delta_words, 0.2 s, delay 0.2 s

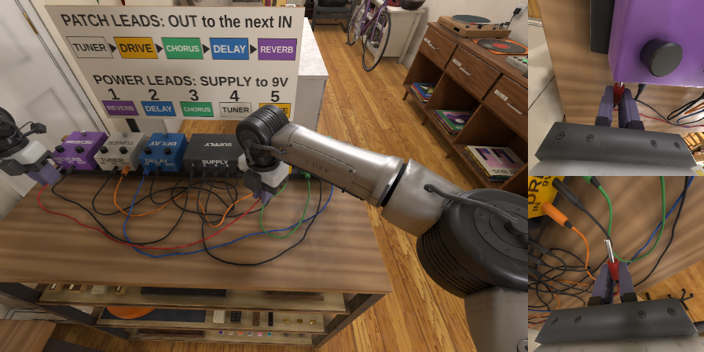R -1 419 338, 0 100 0, 81 0 -59, 12. L -581 462 426, 16 99 -1, 99 -16 -3, 12. Base. Camera 515, 0 73 68, 100 0 0

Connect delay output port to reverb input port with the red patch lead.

R right 0 close 12 L up 1 away 24 tipaway 1 tipleft 3 close 12 B500500500
